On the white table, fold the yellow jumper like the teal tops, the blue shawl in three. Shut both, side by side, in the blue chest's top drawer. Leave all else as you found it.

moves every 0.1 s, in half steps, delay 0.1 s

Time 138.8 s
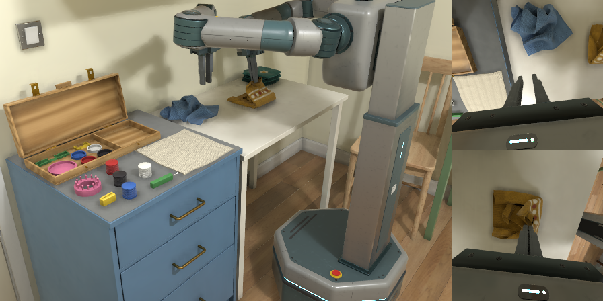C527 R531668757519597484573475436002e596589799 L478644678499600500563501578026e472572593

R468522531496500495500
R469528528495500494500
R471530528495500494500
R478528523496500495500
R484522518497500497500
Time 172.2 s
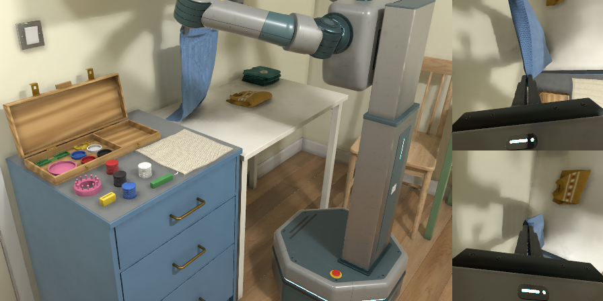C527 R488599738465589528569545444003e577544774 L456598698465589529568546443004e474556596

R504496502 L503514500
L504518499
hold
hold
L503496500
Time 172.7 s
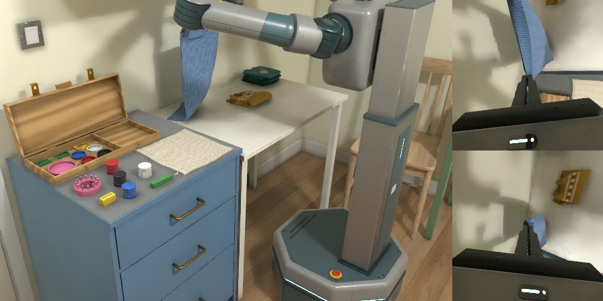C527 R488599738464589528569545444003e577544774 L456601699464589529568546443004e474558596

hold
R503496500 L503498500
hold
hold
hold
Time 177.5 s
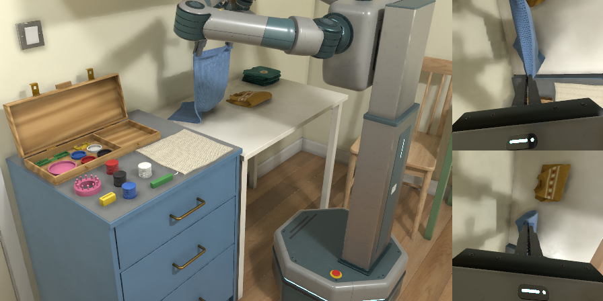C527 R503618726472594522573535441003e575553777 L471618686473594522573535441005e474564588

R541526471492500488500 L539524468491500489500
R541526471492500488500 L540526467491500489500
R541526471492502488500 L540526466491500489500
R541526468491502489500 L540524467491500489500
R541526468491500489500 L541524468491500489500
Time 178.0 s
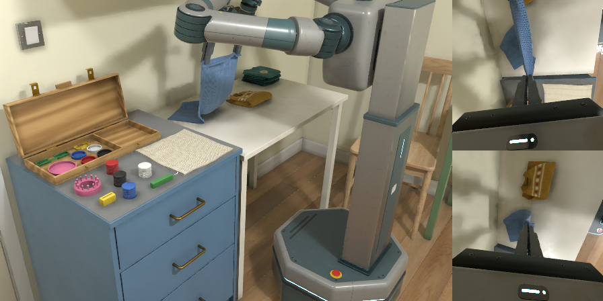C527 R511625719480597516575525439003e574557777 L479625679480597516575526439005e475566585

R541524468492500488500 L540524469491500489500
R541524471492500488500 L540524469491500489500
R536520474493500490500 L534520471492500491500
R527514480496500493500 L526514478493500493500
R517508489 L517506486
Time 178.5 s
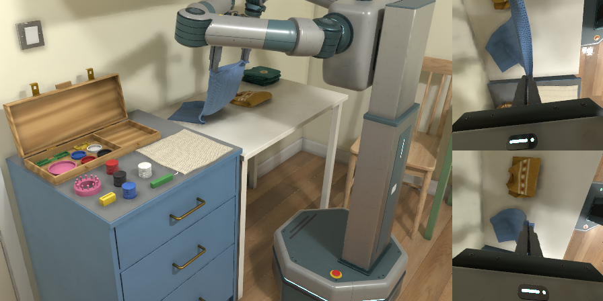C527 R519630712487599510577516438003e573561777 L487630672487599511576517438005e475569583

R509502496499500498500
R506500501
L503498501
hold
hold
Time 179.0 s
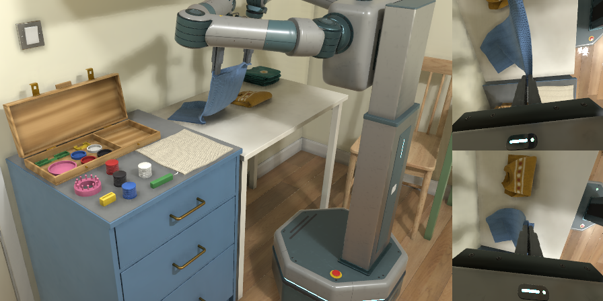C527 R520631711489599509577515438003e573562777 L488631671489599509577514437005e475569583

hold
E500502
E503517
E508546
E514580
E519609
E522625
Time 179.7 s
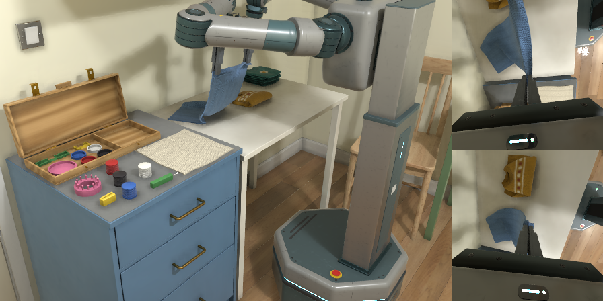C527 R520631711489599509577515438003e573562777 L488631671489599509577514437005e475569583

E523626
E520610
E514581
hold
hold
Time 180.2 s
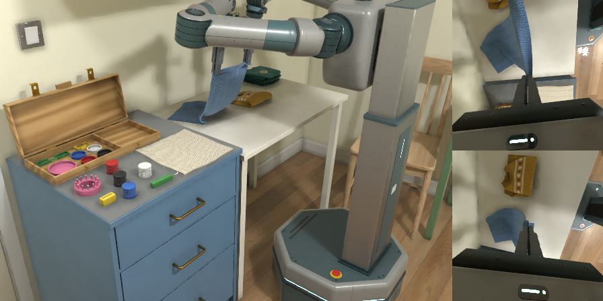C527 R520631711489599509577515438003e573562777 L488631671489599509577514437005e475569583

hold
hold
hold
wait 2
R509504496499500498500 L508504494497500499500
R517510488496500495500 L517510488496500495500
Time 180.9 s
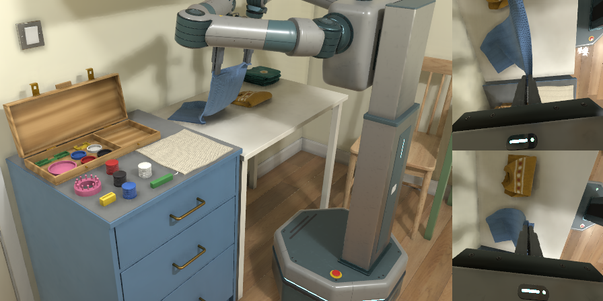C527 R520631711489599509577514438003e573562777 L489631671489599509577514437004e475569583

R528520479494500492500 L527520481495498494500
R534526473493500490500 L535526475492498493500e500506500
R539530471493500490500 L539530471491500491500e501506497
R540532468491500491500 L541530470491500489500
R540532468491500491500 L541530470491500489500
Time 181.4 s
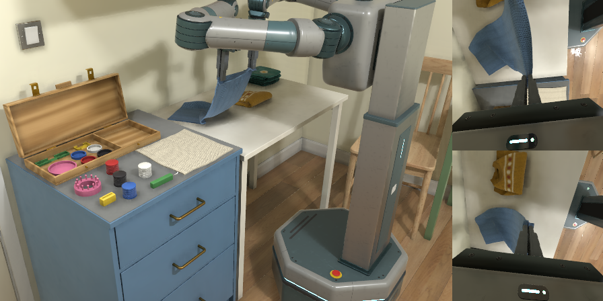C527 R527637705495600504578506437003e572567777 L495637666495600504578506437004e475570582

R540532468491500489500e495524498 L541532470491500489500
R540532468492500488500e491526495 L541532470491500489500
R540532468492500488500 L543532469491500489500
R540532468491500489500 L541532470491500489500
R541534470491502489500 L541532470491500489500
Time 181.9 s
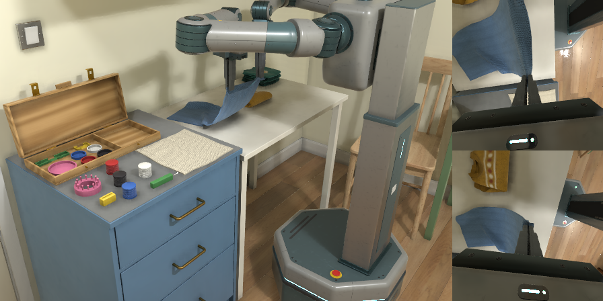C527 R535644699503600498578497437003e570571776 L503644660502600498578497437004e475573581

R541534470491502491500 L541532470493500490500
R541532470491500491500 L541532470493500490500
R540532468491500491500 L541532470493500490500
R540532468493500490500 L541532470491500491500
R541534470493500490500 L541532470491500491500
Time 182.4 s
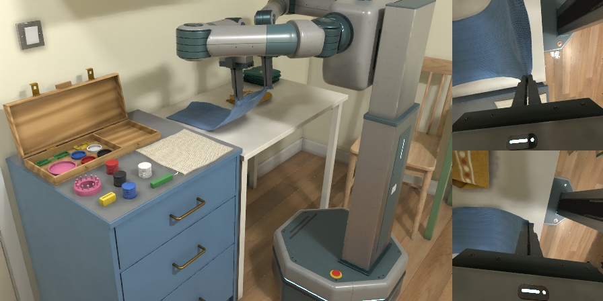C527 R544653691511599491577486437003e569581775 L513653652511599491577486438004e475579580

R541532470491500491500 L540532468491500491500
R539532471491500491500 L540532468491500491500
R539532471491500491500 L539532471493500490500
R541534470491500491500 L539532471493500490500
R540534468492500493500 L541532470493500490500
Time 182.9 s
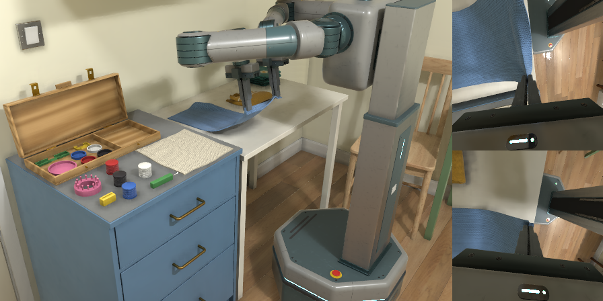C527 R553661684518597485575477439003e568590774 L521661645518597486576477439004e476584578

R540534468492500493500 L540532468491500491500
R539532471494500492500 L539532471492500493500e500520500
R533526476494500492500 L531528477494500492500e501514497
R527520481495500494500 L525520482495500494500
R517510488 L515510489
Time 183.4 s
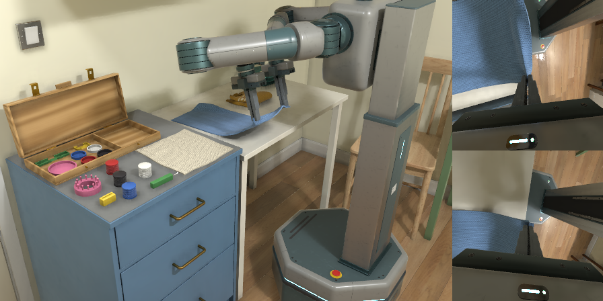C527 R559667678523595481574470440003e568597772 L528667640523595481574470440004e476587578

hold
R504500500
L503498501
L503498501499500498500
hold
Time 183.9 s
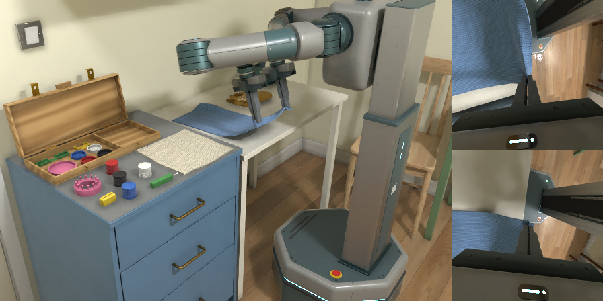C527 R561668677524595480574469440003e568599772 L529668639524595480574469441004e476588578

hold
R495502504500498500500 L497502503
R487504510 L490504507499498503500
R475508518500498500500 L480510514
R467508524498498501500 L472512520
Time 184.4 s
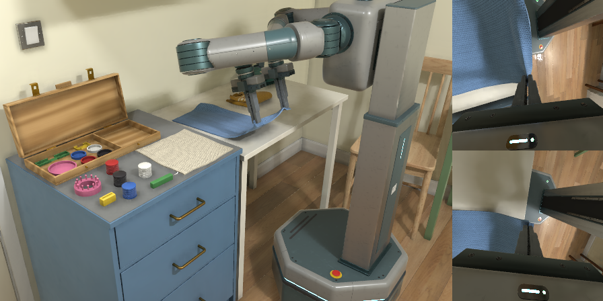C527 R558669679524595481574469441003e568599772 L527669640524595480575469441004e476589579

R462508526497498499500 L465510525499498498500
R461504529497498497500 L463508526497498497500
R461502529496498495500 L463504526496498495500
R460500532496498495500 L462502526494498496500
R460500532493498494500 L462500528493498494500
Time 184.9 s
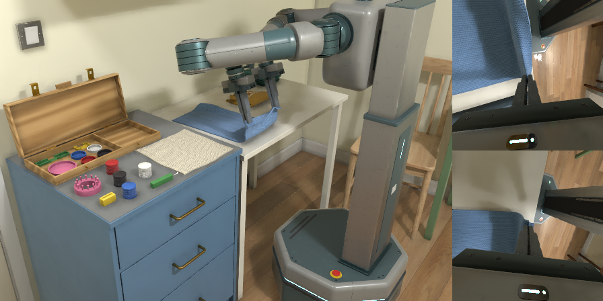C527 R549671685527594478574465443003e570600775 L519672646527594478574465443004e475589582

R460500532493498494500 L463502530493498494500
R461502531492498493500 L463502530492498493500
R461502531494498492500 L464504527492498493500e490498535
R463506530493500490500e497508495 L464506527491500491500
R464510527491500489500e497512493 L464510527491500491500
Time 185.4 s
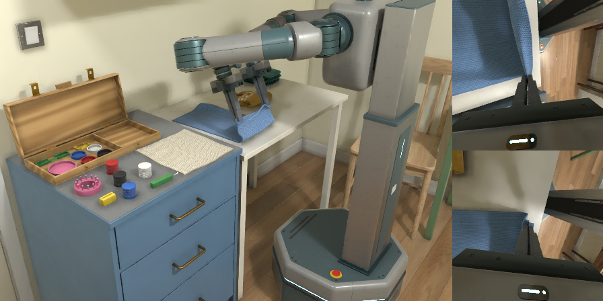C527 R539671692534590473573457446003e571602775 L510673652533590473573457446004e473589590

R464516527491500489500 L464512527491500489500
R464520527491500489500 L466516527491500489500
R464522527491500489500 L466518527490500487500
R465524529490500487500 L468520526490500487500
R467524528490500487500 L469522523490500487500
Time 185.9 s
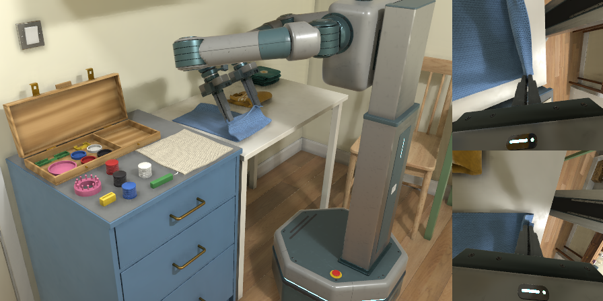C527 R531676699542584466568446450003e570607772 L501677658542584466568446450004e471593600

R468526526490500487500 L470522525491500489500
R468526526491500489500 L472524521490500487500
R470530525490500487500 L472526521488500488500
R470532525490500487500 L475528522488500488500
R473532523490500487500 L475530522488500488500
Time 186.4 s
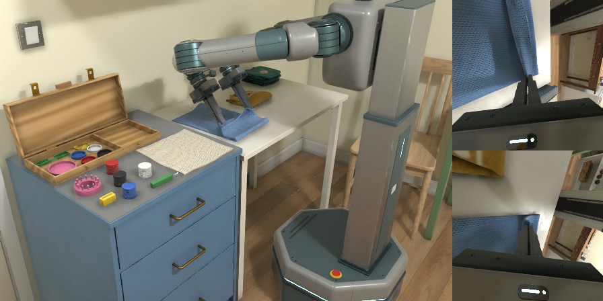C527 R523683705551576459561435455003e566613764 L494683663550576459562435455004e471599613

R480528518493500490500 L480526518491500489500
R484520514494500492500 L486520513494500492500
R494512507 L494510505
R500504504 L499504503
hold
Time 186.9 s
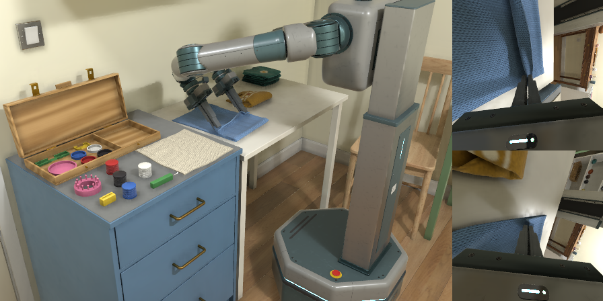C527 R519687707555571455557429458003e563617756 L491687666555571456558430458004e472603620

R503498501
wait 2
L502498499497502499500
R504498500500500500510 L502498499497502499510
R505498502500500500507 L501498502497502499505
R505496502501500502505 L499498503500500500511
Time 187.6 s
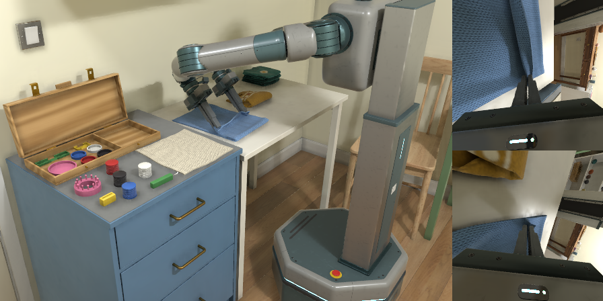C527 R519687707555571456557429458013e563617756 L491687666555571455557429458013e472604621

R503496501503500505500 L499496503503500503500
R494496507507500510500 L493496508508500507500e497486499
R484498514511500515500 L484498514511500515500
R476500520515500517500 L474500521515500517500
R473500523515500517500 L471500524515500519500
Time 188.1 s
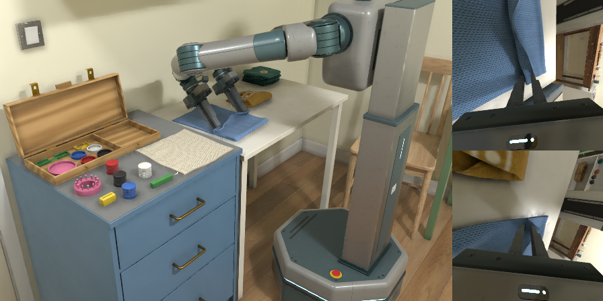C527 R517687709550576459562435455018e563614759 L488687668551576458561435455018e471601620

R471500522515500519500 L471498524515500519500
R472498521515500519500 L473498523515500519500
R474498521515500519500 L474498521515500519500
R474496521515500519500 L473496519515500519500
R474496521513500518500 L476496520515500519500
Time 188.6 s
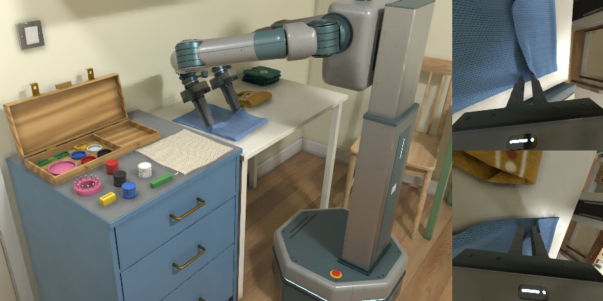C527 R510688714539587469570451448018e563609762 L482688673539586468569450448018e471597616

R478494519513500518500 L476494520515500517500
R478490519512500517504 L478492519512500517503
R479484516512500517500 L480486518511500515500
R481480515511500515500 L482478517511500515500
R482474517511500515500 L481472515513500514503
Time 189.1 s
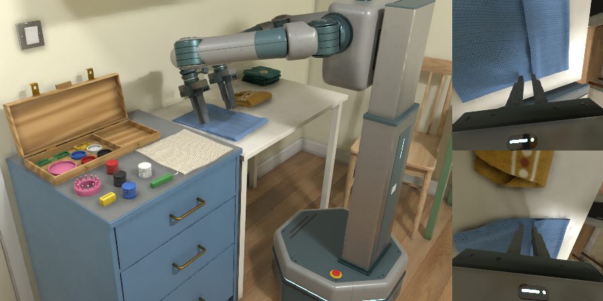C527 R505686718527594478575465444022e564604765 L476686677527594477575465444021e470594612

R485472516510500513503 L484472514510500513500e498476490
R490476511509500509500 L489476509509500509500
R494482507505500506500 L493482508505500506500
hold
R501496502501500502500
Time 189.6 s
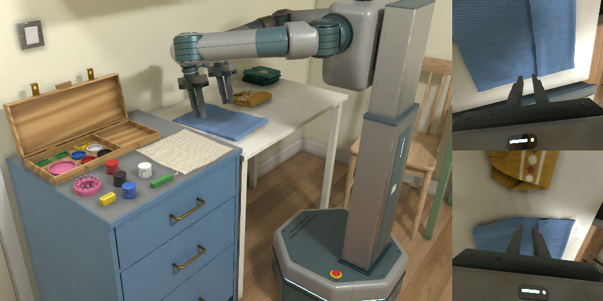C527 R502681721519597484578475442025e564599767 L472681680520597484577474442024e470590610

hold
hold
hold
R495494504502500504503 L496496506502500504503
R488492512505500506505 L486492513505500506506
R477486522509500509500 L474488521507500510500
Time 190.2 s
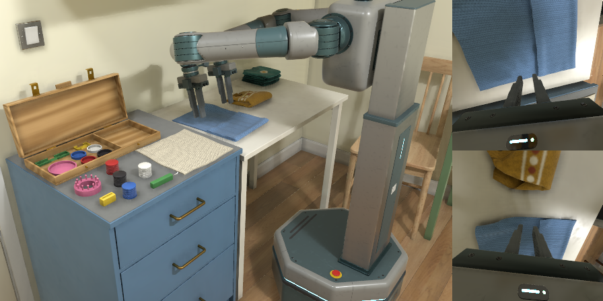C527 R500681722517597486578478442030e564599767 L471681681518597485578477441030e470590610

R470484527510500513504 L464484527509500511503
R465480529511498515500 L460484532509498511500
R463482530511498515503 L458484533510498513504
R463482530511498515500 L457484531510498513500
R463480530512500517503 L457482531511500515503
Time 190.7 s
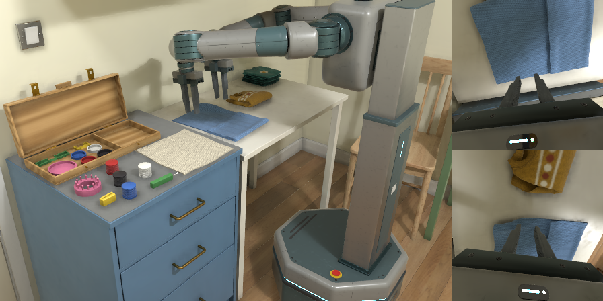C527 R492677728508600494580490441037e564594767 L462678687510599492580488441037e470589611

R464480532514500516500 L457482531510500513500
R464482532513500514500 L460484532510498513500e500492513
R470484527510500513500 L466486527509498511500
R476486520507500510500 L474488521507498510500
R488492512505500506500 L485492511
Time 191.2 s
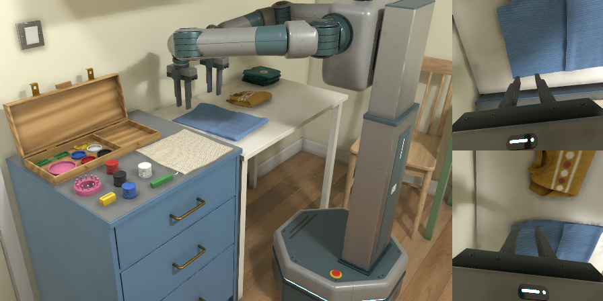C527 R484674734497600502581504441040e563591767 L453675693501600499581499441040e470587613

R498496505502500504503 L496494506
hold
hold
hold
hold
hold
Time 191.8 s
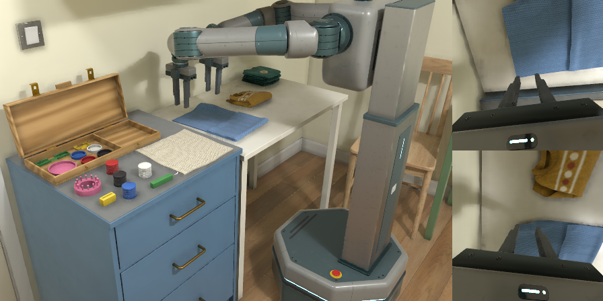C527 R484674735496600503581505441043e563590767 L452675694500600500581500441040e470587613

R503498501
R503498503 L503498503 B500501500
R504498505 L504498505 B499502500
R504498509 L504498509 B499504500
R505496511 L505498511 B498505500
R506496513 L506496513 B497506500
R508498516 L508498516 B497507500
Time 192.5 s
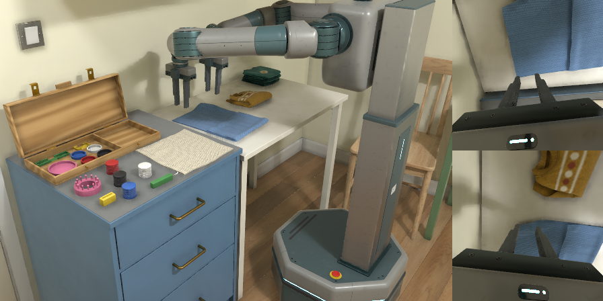C527 R483674735496600503581505441043e563590766 L452675694500600500581500441040e469587612

R509498520 L508496518 B497508500
R508498523 L508498523 B496508500
R509498524 L509498524 B496509500
R512496525 L513496527 B496511500
R511498528 L511496528 B495512500
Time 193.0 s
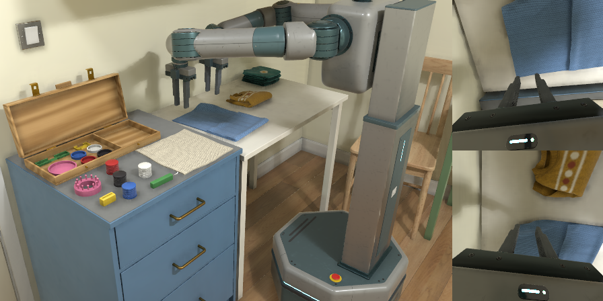C527 R483674735496600503580505441043e564590764 L452675694500600500581500441040e468588612

R512498530 L511498528 B494512500
R512498532 L512498532 B494513500
R514498535 L513498534 B494514499
R512498536 L512498536 B494514499
R513498538 L512498536e506500541 B494514500
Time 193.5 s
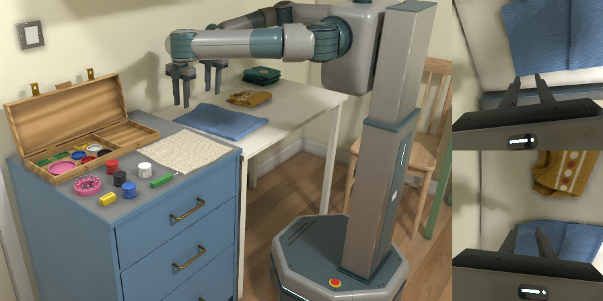C527 R483674735496600503580505441043e566590761 L452675694500600500581500441040e466588612

R513498538 L513496538e507500543 B494515500
R513498538 L514496540e508500541 B494515500
R513498538 L513498538e508506545 B493515500
R514498540 L513498538e509506542 B493515500
R516496539 L514496540e510506541 B493516500
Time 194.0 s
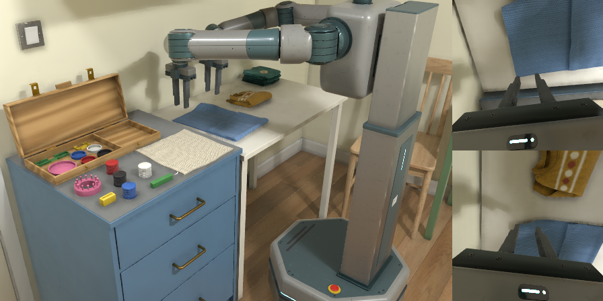C527 R483674735496600503580505441043e567590756 L452675694500600500581500441040e465588611

R514496540 L514496540e511504543 B494516500
R513500538 L513500538 B494515500
R512500536 L513500538 B493515500
R515498537500498500500 L513498538 B493515500
R514496535 L514496535 B494514499
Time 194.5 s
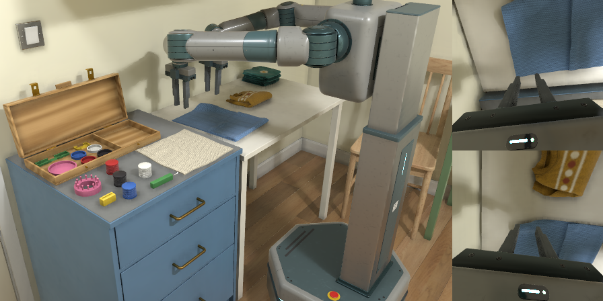C527 R483674735496600503580505441043e568590751 L452675694500600500581500441040e465589611

R511496534 L513496534 B494513500
R511500534 L511498534 B494513500
R512498532 L511498533 B495513500
R512498530 L511498528 B495512500
R510498526 L510498526 B495511500
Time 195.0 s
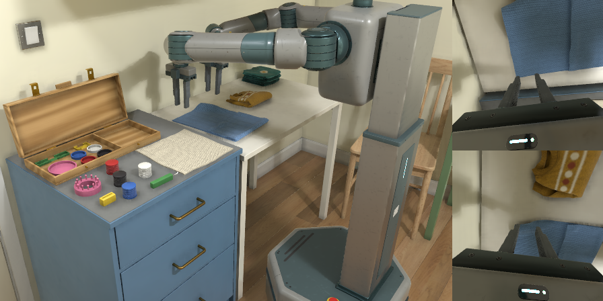C527 R483674735496600503581505441043e569589747 L452675694500600500581500441040e465590611

R510498526 L509496524 B496510500
R509496524 L508496523 B497509500
R507498521 L507498521 B497508500
R508498516 L508498518 B497507500
R509498514 L507498515 B497506500
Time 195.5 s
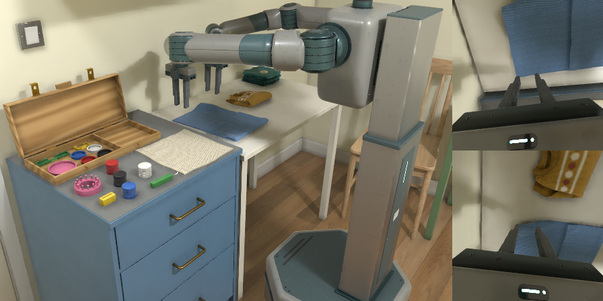C527 R483674735496600503581505441043e570590744 L452675694500600500581500441040e466590611

R508498512 L506496513 B498505500
R504498509 L505498511 B498503500
R503498507 B499502500
L503498503
hold
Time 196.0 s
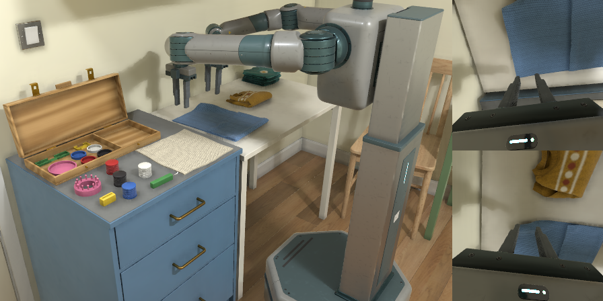C527 R483674735496600503581505442043e570590742 L452675694500600500581500441040e466591612

hold
hold
R497502493498500501500 L501502497502500499500
R490508487496500502500 L499508498504500498500
R479518479493500503500 L495516498505500496500
R470522474489500505500 L492520497506500495500
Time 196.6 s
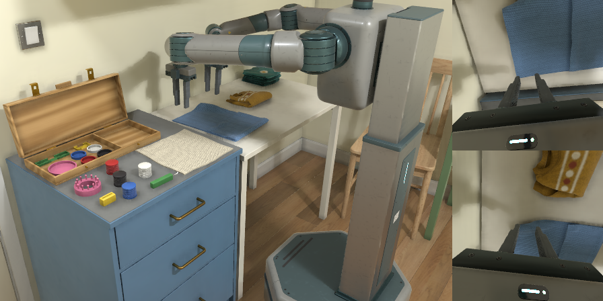C527 R482675734496600501581504441043e569591741 L452676695500600501581500441040e466592611

R466526469489500505500 L492522497506500495500
R465526468489500505500 L494522496508500494500
R467526467489500505500 L495522498508500494500
R468524469487498506500 L494522496508498494500
R472522473489498505500 L493518499506498495500
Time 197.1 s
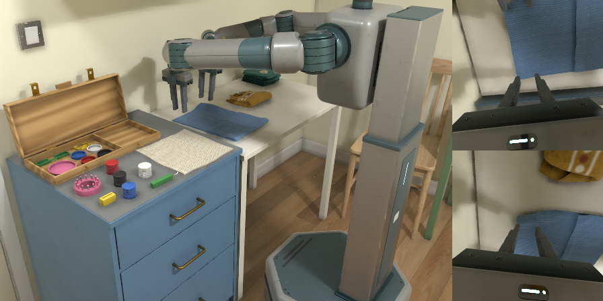C527 R474681728492599493581502441043e563598735 L450681694505600507581500441040e465597608

R480516481493500503500 L496514500505500496500
R490508489
R497502495 L502502499
R502498499499500503500
hold
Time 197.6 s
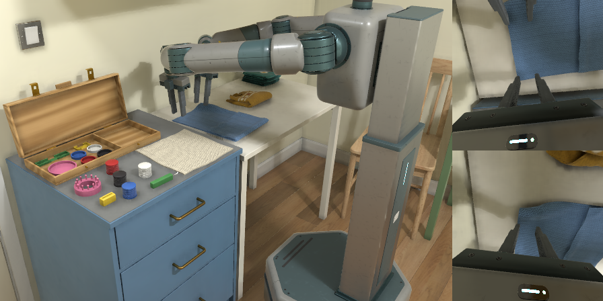C527 R471684724491599488581500441043e561600732 L449684694508599509581499441040e465599607

hold
R502496499
hold
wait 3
R503496497
hold
